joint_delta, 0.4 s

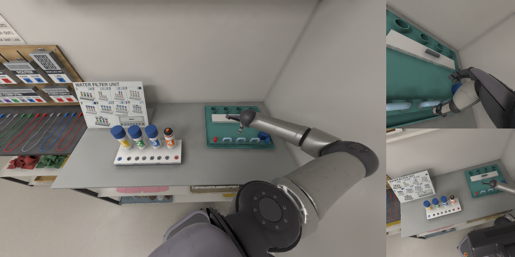R joints 85 102 76 110 -135 -68 92, 360 -515 132, 0 0 -100, 34 -94 0, 68, tips 13 -1 104, 20 79 106, 5 80 105, -8 34 55. Torso joints 796. Base. Head -31 52. Camera 115 -41 703, 53 -32 -78, -51 -86 0

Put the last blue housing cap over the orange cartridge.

R492510448320537620465501t500501500i500500500m500499500r500500499 B500500500
